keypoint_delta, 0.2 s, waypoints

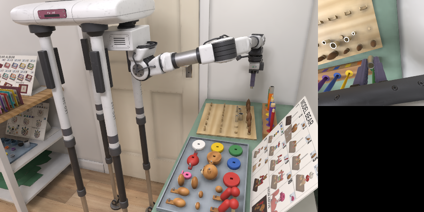R 470 454 1238, 0 100 1, 35 -1 94, 15. Base. Camera 615, -3 41 91, 100 6 0

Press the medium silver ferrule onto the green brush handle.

R539472479506500513496500485 B500500500
